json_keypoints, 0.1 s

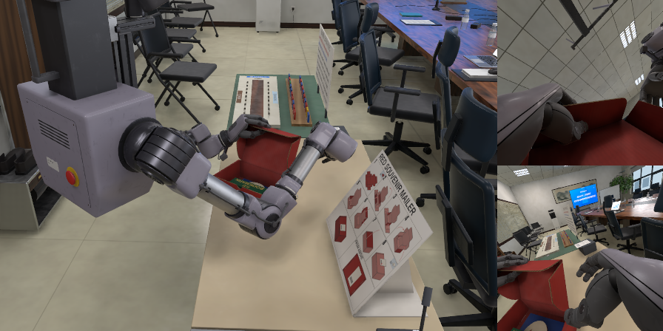R 659 -183 979, -6 76 -64, 100 8 0, 60, tips 15 10 124, 24 84 126, 5 84 125, -14 84 122, -36 85 109. L 697 27 995, 72 -69 -12, -5 12 -99, 0, tips 17 -45 122, 21 -57 127, 5 -53 126, -11 -49 122, -28 -49 110. Base. Camera -505 -918 1664, 67 57 -47, 65 -76 1
{"right": {"points": [666.0, -274.5, 1056.2, 619.3, -185.9, 979.0, 698.7, -179.8, 979.2], "thumb": [15.2, 9.6, 124.1], "index": [23.9, 84.3, 125.6], "middle": [5.0, 84.3, 125.3], "ring": [-14.1, 84.5, 121.8], "little": [-36.0, 84.7, 109.4]}, "left": {"points": [611.0, 109.5, 1009.3, 696.6, 28.5, 984.8, 697.6, 26.0, 1004.6], "thumb": [17.4, -44.6, 122.1], "index": [21.3, -57.1, 126.6], "middle": [5.0, -53.2, 126.3], "ring": [-11.0, -49.5, 122.0], "little": [-28.4, -48.7, 109.6]}, "base": [0.0, 0.0, 0.000]}

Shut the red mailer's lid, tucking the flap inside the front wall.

{"right": {"points": [663.5, -275.8, 1054.9, 616.7, -187.2, 977.8, 696.1, -181.1, 977.7], "thumb": [15.1, 9.6, 124.1], "index": [24.0, 84.5, 125.6], "ring": [-13.9, 84.1, 121.8], "little": [-35.5, 84.4, 109.4]}, "left": {"points": [584.2, 107.1, 1026.9, 662.9, 23.6, 990.3, 666.9, 21.2, 1009.7], "thumb": [21.3, -76.2, 102.5], "index": [19.2, -31.2, 114.3], "middle": [5.0, -39.4, 119.1], "ring": [-10.7, -43.9, 119.1], "little": [-28.4, -49.4, 109.6]}, "base": [0.1, 0.0, 0.000]}
